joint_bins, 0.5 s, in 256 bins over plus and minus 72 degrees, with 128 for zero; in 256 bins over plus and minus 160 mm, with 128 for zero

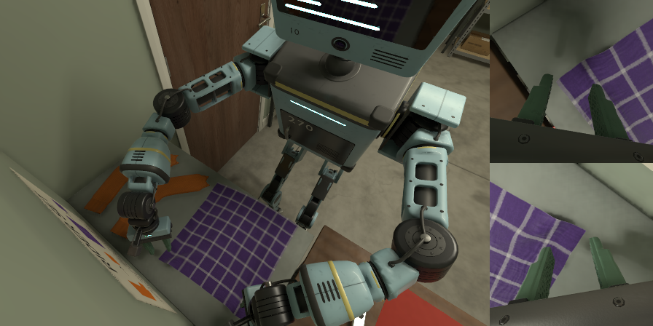R joints 105 28 -95 59 -86 65 -17, 664 -204 853, 15 21 -97, 73 -68 -3, 42. L joints 114 19 -113 63 -77 55 0, 648 119 851, 17 -18 -97, -67 -74 2, 42. Torso joints 431. Base. Camera 694 129 1617, -48 -34 -81, -59 81 2

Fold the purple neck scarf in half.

121 119 130 109 130 125 112 97 122 126 126 125 124 122 133 98 128 128 128 128
